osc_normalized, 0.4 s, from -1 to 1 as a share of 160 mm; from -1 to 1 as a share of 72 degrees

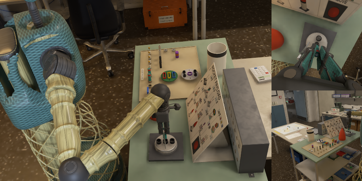R 436 -549 143, -1 0 -100, -42 -91 0, 14. Base. Camera 83 -1534 1349, 18 72 -67, 93 -36 -13

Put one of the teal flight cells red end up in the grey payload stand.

[-0.001, 0.003, -0.072, 0.000, 0.000, 0.000, 0.99, 0.000, 0.000, 0.000]
